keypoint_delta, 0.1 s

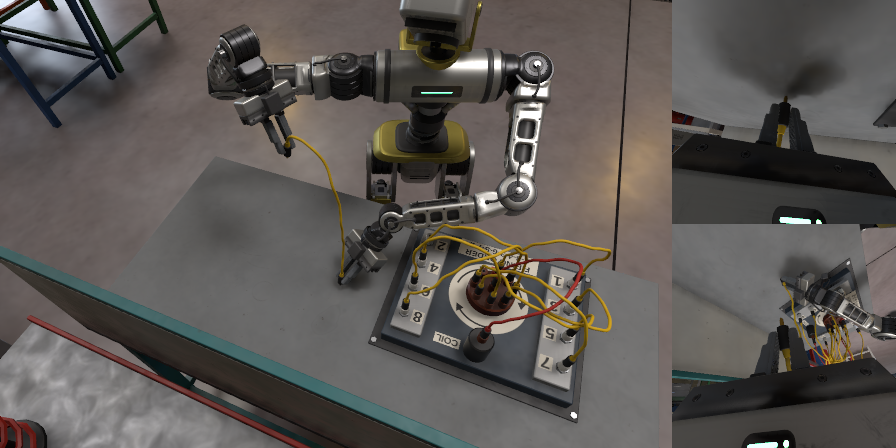R -141 626 670, 30 88 -37, 77 0 63, 15. L -34 997 563, -59 72 -36, 53 1 -85, 15. Base. Camera 1033, -4 80 59, 100 5 0

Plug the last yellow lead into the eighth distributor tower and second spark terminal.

R508510497515502516491502499 L501485500492500512508500487 B500500500
